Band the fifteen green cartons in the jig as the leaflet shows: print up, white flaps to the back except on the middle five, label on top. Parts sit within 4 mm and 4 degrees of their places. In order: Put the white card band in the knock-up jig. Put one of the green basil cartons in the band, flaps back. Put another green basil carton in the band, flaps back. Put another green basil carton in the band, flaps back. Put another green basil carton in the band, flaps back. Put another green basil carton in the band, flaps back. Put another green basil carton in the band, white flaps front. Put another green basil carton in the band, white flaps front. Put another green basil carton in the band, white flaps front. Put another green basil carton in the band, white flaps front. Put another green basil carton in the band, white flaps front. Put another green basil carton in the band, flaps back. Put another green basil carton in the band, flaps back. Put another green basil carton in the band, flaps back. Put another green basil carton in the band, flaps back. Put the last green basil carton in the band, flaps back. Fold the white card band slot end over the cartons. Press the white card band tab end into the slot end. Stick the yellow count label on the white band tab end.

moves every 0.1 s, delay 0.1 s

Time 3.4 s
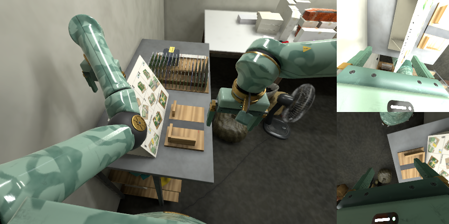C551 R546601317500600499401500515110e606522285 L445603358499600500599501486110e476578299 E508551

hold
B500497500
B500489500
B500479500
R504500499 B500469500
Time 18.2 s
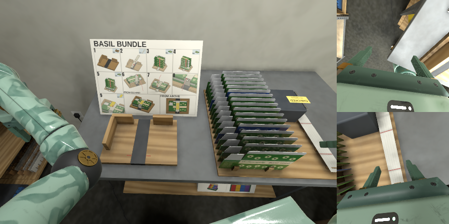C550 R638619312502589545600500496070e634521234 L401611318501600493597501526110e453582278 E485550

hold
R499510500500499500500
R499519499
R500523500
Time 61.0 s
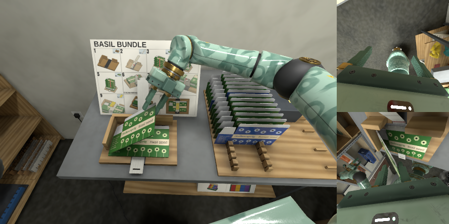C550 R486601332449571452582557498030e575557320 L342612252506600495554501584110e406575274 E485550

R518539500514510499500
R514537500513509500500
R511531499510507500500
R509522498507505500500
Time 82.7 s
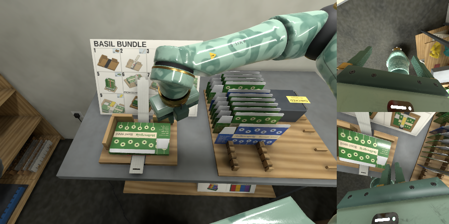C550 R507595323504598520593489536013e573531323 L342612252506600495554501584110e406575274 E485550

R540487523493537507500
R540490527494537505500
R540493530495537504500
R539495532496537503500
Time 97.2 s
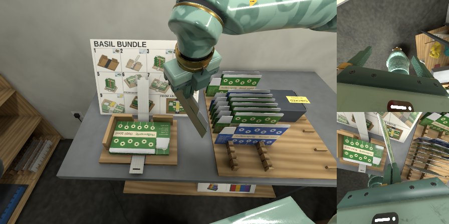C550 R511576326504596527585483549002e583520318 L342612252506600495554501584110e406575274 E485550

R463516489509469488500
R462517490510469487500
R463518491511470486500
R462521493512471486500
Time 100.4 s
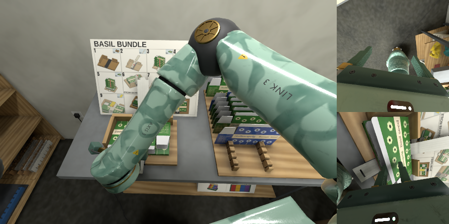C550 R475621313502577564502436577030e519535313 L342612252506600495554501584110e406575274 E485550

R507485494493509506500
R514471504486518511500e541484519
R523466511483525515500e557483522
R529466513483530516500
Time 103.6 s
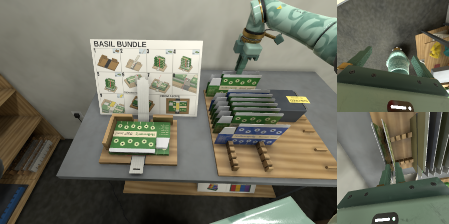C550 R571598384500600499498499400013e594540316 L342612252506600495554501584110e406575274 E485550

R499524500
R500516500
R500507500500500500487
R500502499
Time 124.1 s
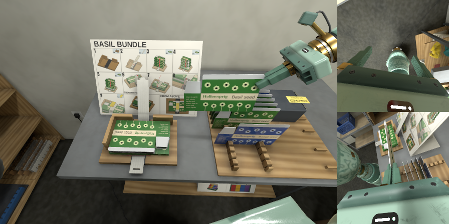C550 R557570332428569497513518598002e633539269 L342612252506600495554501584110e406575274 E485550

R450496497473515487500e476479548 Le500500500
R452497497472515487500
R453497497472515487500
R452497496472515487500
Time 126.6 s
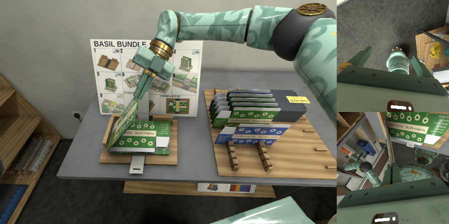C550 R477583331454564439582557498002e561533324 L342612252506600495554501584110e406575274 E485550

hold
hold
R502501499501500500500
R510509499503502500500
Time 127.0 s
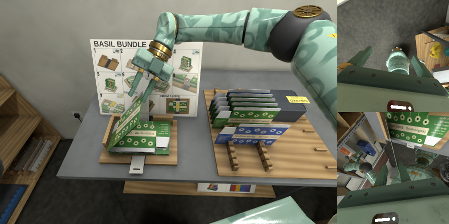C550 R476583331454564439582557498030e560533324 L342612252506600495554501584110e406575274 E485550

R518519499505504500500
R524529499509506500500
R526535500512508500500
R524538500514510500500
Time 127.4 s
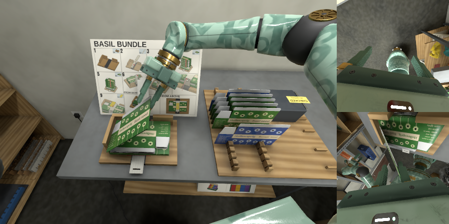C550 R483591331451569447582557498030e570535323 L342612252506600495554501584110e406575274 E485550

R522539500515510500500e531504492
R518539500514510500500
R514537501513509500500
R511530500510507500500
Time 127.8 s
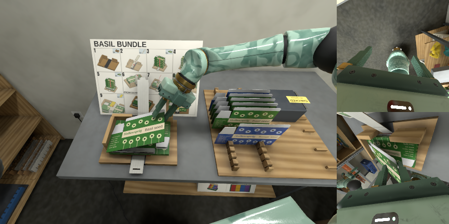C550 R492608331444578471582558498030e584538320 L342612252506600495554501584110e406575274 E485550

R509522499507505499500
R510512498
R513501498502500500500
R522486499506495502500
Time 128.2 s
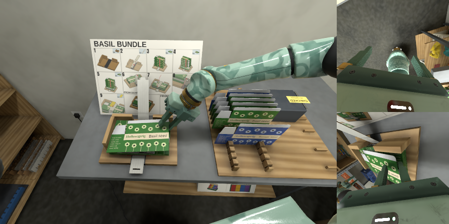C550 R497619330443581484582557498030e588540318 L342612252506600495554501584110e406575274 E485550

R531471501511490503500
R539463502516486504500
R544462504519483505483
R546464508521481506500
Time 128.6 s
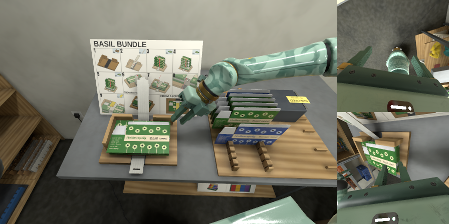C550 R509608331441580489578560517030e602535310 L342612252506600495554501584110e406575274 E485550

R546467511523479506500
R546469512524478506500
R547472511524478506500
R549477510523478506500
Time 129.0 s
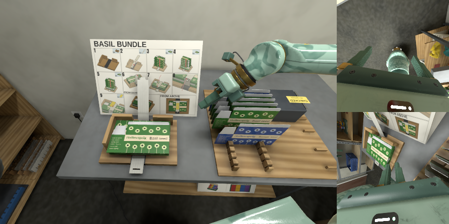C550 R529594335436577498561553559013e620534293 L342612252506600495554501584110e406575274 E485550

R553482508523479506500
R557491504521480506500
R559499501519481506500
R559505499518483505500
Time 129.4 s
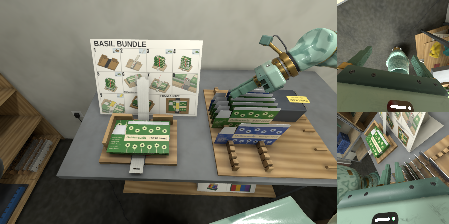C550 R556586339428569503531528591013e631539273 L342612252506600495554501584110e406575274 E485550

R559508498517484505500
R559512497515486504500
R556515497513488504500
R545517498508492503500
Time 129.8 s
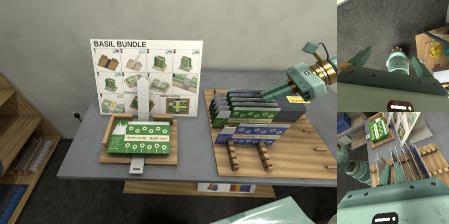C550 R578590338423564503511508599013e634541267 L342612252506600495554501584110e406575274 E485550

R531516499504496501500
R516510500
R505503500
hold
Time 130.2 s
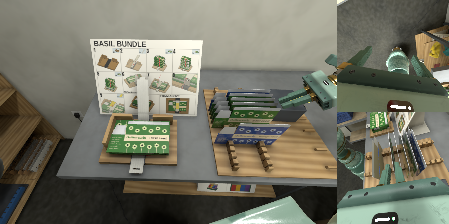C550 R593596337421562502503500600013e634541267 L342612252506600495554501584110e406575274 E485550

hold
R500510500
R500520500
R501525500
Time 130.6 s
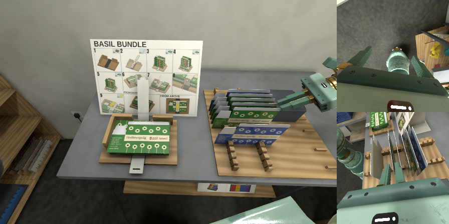C550 R593599337422562502503500600013e633541268 L342612252506600495554501584110e406575274 E485550

R500525500
R500519500
R500511499500500500487
R501504499
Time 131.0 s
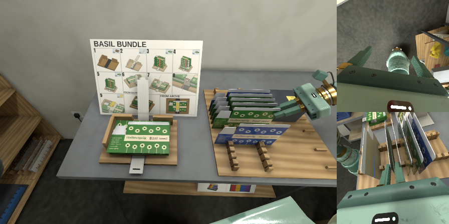C550 R593609337421562502503500600005e632542272 L342612252506600495554501584110e406575274 E485550

R500501500
hold
R500498500
R497485500
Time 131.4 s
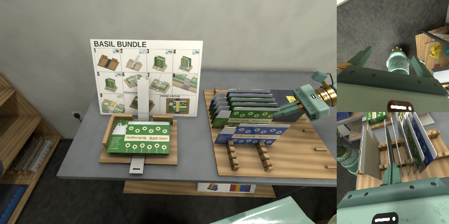C550 R593609337421562502503501600002e632542272 L342612252506600495554501584110e406575274 E485550

R493468500
R484453499
R475446500
R466447500
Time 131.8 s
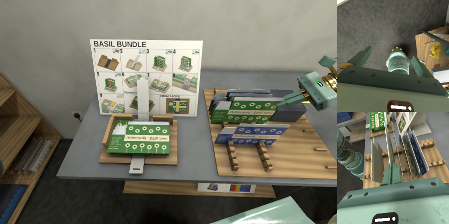C550 R587594338422562502503500600002e633541267 L342611252506600495554501584110e406575274 E485550

R459453500499500500500
R453459500496502499500
R449466499492504497500
R446476497484508493500
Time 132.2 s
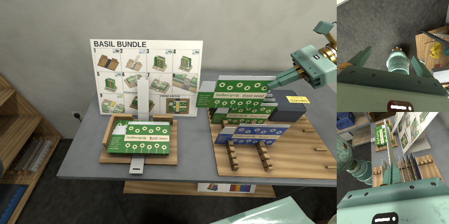C550 R569574338423564501505505600002e633539267 L342612252506600495554501584110e406575274 E485550

R446485495477512490500
R448492494474514488500e481487540 Le500500500
R451495493473515487500
R453496493473515487500
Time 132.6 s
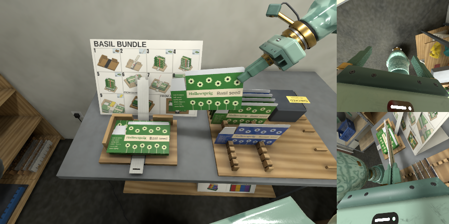C550 R543569335436575487529539587002e625533287 L342612252506600495554501584110e406575274 E485550

R452497492472515487500
R451496492472515487500
R451495492472515487500e457485540
R452495492472515487500e455485535
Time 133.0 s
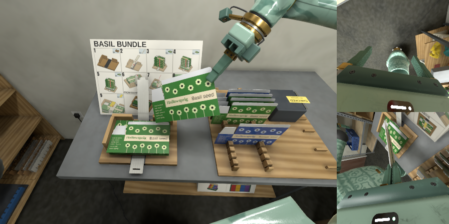C550 R524567332446578470553560561002e613529301 L342612252506600495554501584110e406575274 E485550

R451495492472515487500e451491532
R449496493473514487500
R447499494474514487500
R446509497478512490500
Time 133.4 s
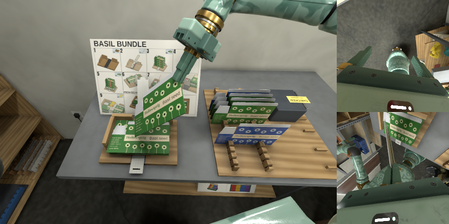C550 R502565329453572448575563520002e591524316 L342611252506600495554501584110e406575274 E485550

R447520501484509493500
R458524504491505497500
R471523504497503499500
R486514503
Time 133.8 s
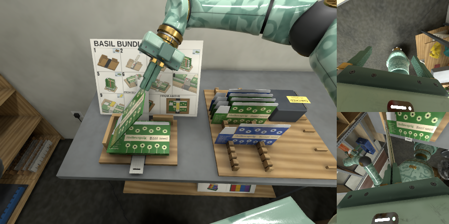C550 R482574330454564439582557498002e569530323 L342611252506600495554501584110e407575274 E485550

hold
hold
hold
hold
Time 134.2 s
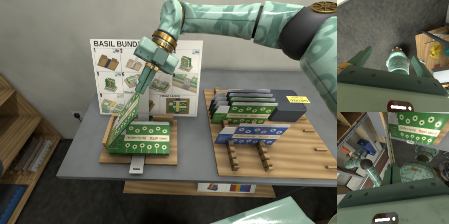C550 R479576330453565440582557498002e565532324 L342611252506600495554501584110e406575274 E485550

hold
R499503500
R497507501
R495510501
R495512501
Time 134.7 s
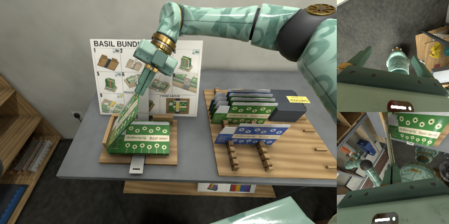C550 R478578331453565440582557498002e564533324 L342611252506600495554501584110e406575274 E485550

R496511501
R497507501500500500528
R498503500
hold
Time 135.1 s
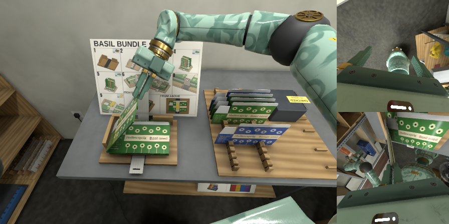C550 R477582331454565439582557498022e561535324 L342611252506600495554501584110e406575274 E485550

hold
R502501500
R509509500502502500500
R518519499505504500500
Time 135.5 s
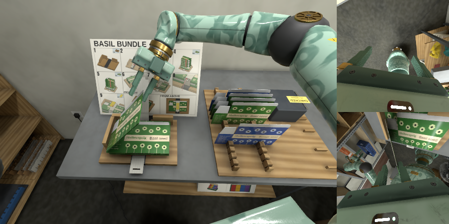C550 R477583331453565440582557498030e561536324 L342611252506600495554501584110e406575274 E485550

R524528498509506500500
R526535499512508500500
R524538500514509500500e537505491
R522540501515510499500
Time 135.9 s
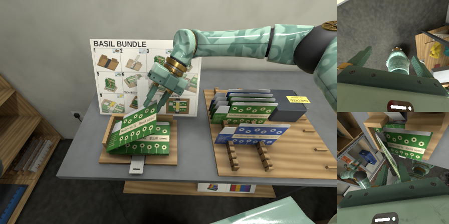C550 R487597331448573455582557498030e575539322 L342611252506600495554501584110e406575274 E485550

R518538501514510499500
R514537500513509500500
R511531500510507500500
R509522499507505500500
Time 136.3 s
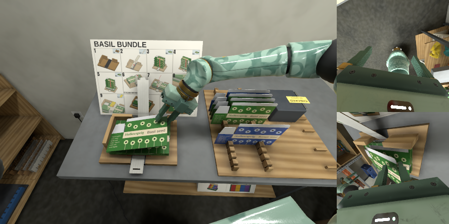C550 R494614331444580478582557498030e587542319 L342612252506600495554501584110e406575274 E485550

R510512498504503500500
R513501498502500500500
R523486499506495501500
R532472501511490503500
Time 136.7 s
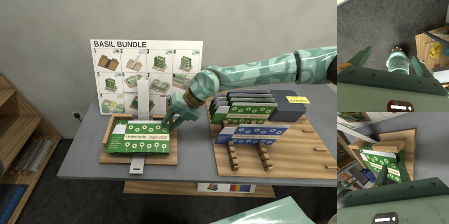C550 R500617331443581484582558500030e592544316 L342612252506600495554501584110e406575274 E485550

R539464504516486505500
R544462507519483505483
R546464510522480505500
R546468513523478506500
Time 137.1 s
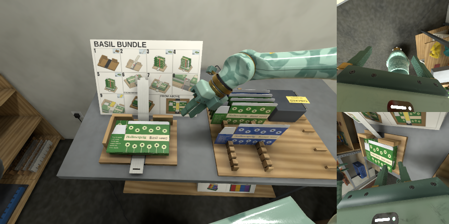C550 R517602333440580493574559532030e609538306 L342612252506600495554501584110e406575274 E485550

R546470515523478507500
R546472516523478507500
R549477514524479507500
R553483511523479506500
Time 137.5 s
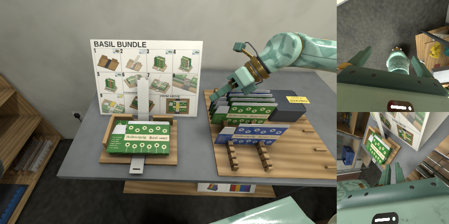C550 R537590340433574500551546573013e623537290 L342612252506600495554501584110e406575274 E485550

R557491508521480506500
R559499505520482506500
R559505503518484505500
R558508501517485505500
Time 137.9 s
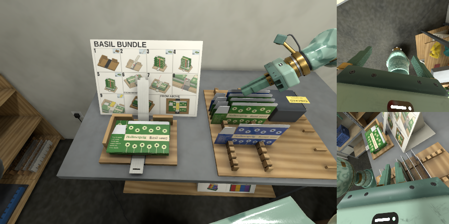C550 R562587343426567503524522594013e630539276 L342612252506600495554501584110e406575274 E485550

R558512501515486504500
R556516501513488503500
R544517500508492502500
R531516500504496502500
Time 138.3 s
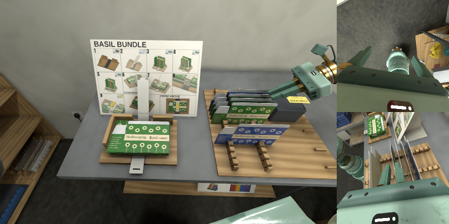C550 R587593343422562503505502600013e632540272 L342612252506600495554501584110e406575274 E485550

R516510500
hold
R501500499
hold
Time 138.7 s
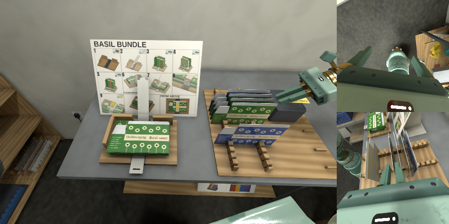C550 R593597343421561502503500600013e632541273 L342612252506600495554501584110e406575274 E485550

R500501500
R500510500
R500519500
R500524500
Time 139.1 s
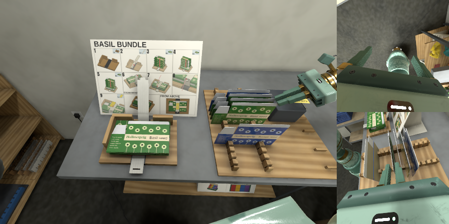C550 R593601343421561502503500600013e631541275 L342612252506600495554501584110e406575274 E485550

R500525500
R500519500
R500511500500500499487
R500504499
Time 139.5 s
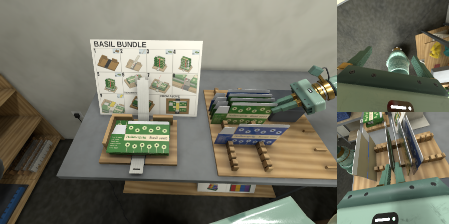C550 R593609343421561502503500600008e630543277 L342612252506600495554501584110e406575274 E485550

hold
hold
R500499500
R497486500
R493469500
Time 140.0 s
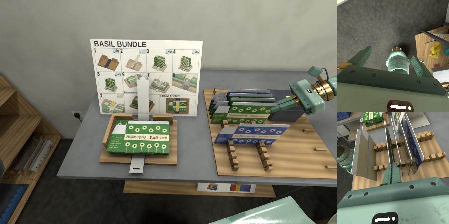C550 R593608343421562502503501600002e630542277 L342612252506600495554501584110e406575274 E485550

R484453500
R476446500
R466447500
R458452500
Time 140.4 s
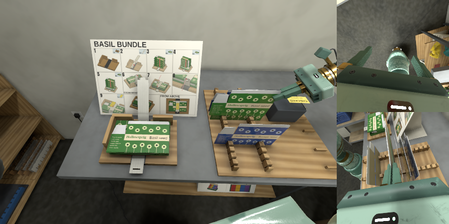C550 R586591344422562502503500600002e632540272 L342612252506600495554501584110e406575274 E485550

R453459499496502499500
R449465497491505496500
R447475495484508493500
R446485492478512490500
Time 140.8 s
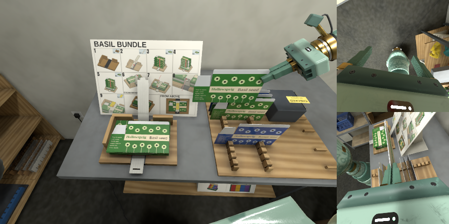C550 R566573343424565501507507600002e631538274 L342612252506600495554501584110e406575274 E485550

R448492491474514488500e482491536
R451495490473514487500e477487539
R453496489472515487500
R452496488472515487500
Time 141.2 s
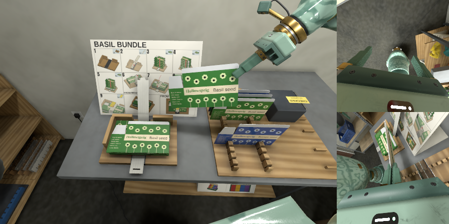C550 R543569340436576488529539588002e623534290 L342612252506600495554501584110e406575274 E485550

R451495488472515487500
R451495489472515487500
R451495489472515487500
R451495488473514487500
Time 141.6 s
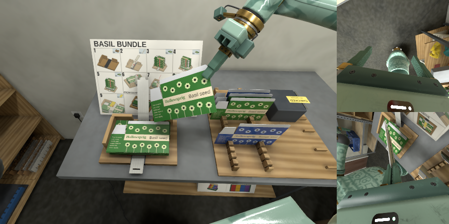C550 R522567335447578467556561556002e607530307 L342611252506600495554501584110e406575274 E485550

R450495488473514487500
R447498490473514487500e448499523
R445509494478512490500e448505519
R447520499484509493500
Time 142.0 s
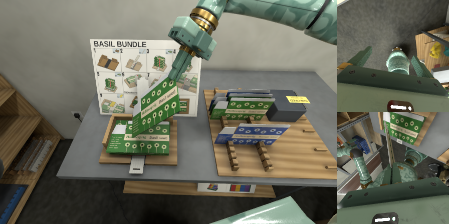C550 R496566330454569444579561511002e579529321 L342612252506600495554501584110e406575274 E485550

R458525503491506496500
R471523504497503499500
R486513503
R497504501
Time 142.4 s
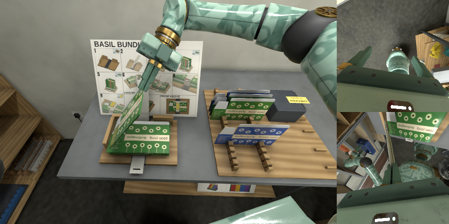C550 R480575330454564439582557498002e566535324 L342612252506600495554501584110e407575274 E485550

hold
hold
R499503501
R497507501
